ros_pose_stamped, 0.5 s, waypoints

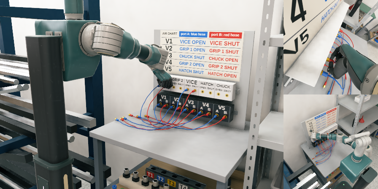R 691 -26 185, 24 14 -96, 1 -99 -14, 0, tips 16 36 105, 19 57 107, 6 45 63, -10 43 56, -22 42 51. Base. Camera -649 -842 562, 78 57 -26, 59 -80 0
pose: {position: {x: 0.6909, y: -0.0261, z: 0.1848}, orientation: {x: -0.990, y: 0.005, z: -0.123, w: 0.070}}
gripper: {position: 0.0000}
thumb: {thumb_x: 0.0157, thumb_y: 0.0362, thumb_z: 0.1050}
index: {index_x: 0.0186, index_y: 0.0565, index_z: 0.1074}
middle: {middle_x: 0.0063, middle_y: 0.0449, middle_z: 0.0627}
ring: {ring_x: -0.0100, ring_y: 0.0428, ring_z: 0.0558}
little: {little_x: -0.0218, little_y: 0.0416, little_z: 0.0506}
base: {forward: 0.0000, left: 0.0000, turn_left: 0.000}

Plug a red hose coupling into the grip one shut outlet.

pose: {position: {x: 0.7037, y: -0.0254, z: 0.1868}, orientation: {x: -0.990, y: 0.004, z: -0.123, w: 0.070}}
thumb: {thumb_x: 0.0210, thumb_y: 0.0579, thumb_z: 0.0923}
index: {index_x: 0.0235, index_y: 0.0346, index_z: 0.0915}
middle: {middle_x: 0.0063, middle_y: 0.0447, middle_z: 0.0628}
ring: {ring_x: -0.0101, ring_y: 0.0426, ring_z: 0.0556}
little: {little_x: -0.0213, little_y: 0.0411, little_z: 0.0512}
